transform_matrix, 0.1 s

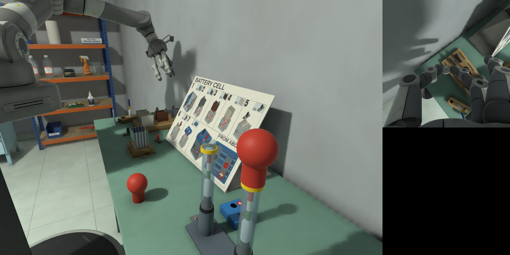R 735 -51 250, 15 -48 -87, -94 -35 3, 16, tips 0 -21 175, 30 95 176, 0 18 178, -30 94 176. Base. Camera -170 -787 400, 77 52 -37, 56 -83 1
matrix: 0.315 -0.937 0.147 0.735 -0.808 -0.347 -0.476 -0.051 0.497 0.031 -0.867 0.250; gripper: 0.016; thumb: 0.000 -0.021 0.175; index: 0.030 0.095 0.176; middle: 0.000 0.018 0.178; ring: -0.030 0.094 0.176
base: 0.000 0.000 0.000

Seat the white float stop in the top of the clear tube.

matrix: 0.298 -0.945 0.133 0.700 -0.815 -0.325 -0.481 -0.085 0.498 0.035 -0.867 0.283; gripper: 0.001; thumb: 0.000 -0.012 0.172; index: 0.030 0.096 0.176; middle: 0.000 0.004 0.173
